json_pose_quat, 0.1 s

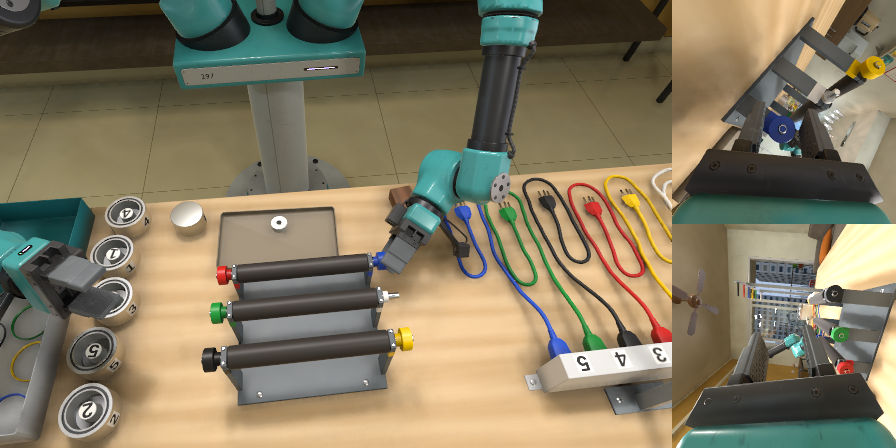R 822 -244 211, 43 90 11, 26 0 -97, 44. L 753 174 68, 66 -65 -37, 48 -1 88, 44. Camera 1096 18 714, -56 9 -83, 14 99 2
{"right": {"position": [0.822, -0.244, 0.211], "rotation": [0.703, -0.663, 0.069, -0.250], "gripper": 0.044}, "left": {"position": [0.753, 0.174, 0.068], "rotation": [0.545, 0.700, 0.443, 0.128], "gripper": 0.044}}

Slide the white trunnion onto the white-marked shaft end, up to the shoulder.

{"left": {"position": [0.752, 0.179, 0.069]}}
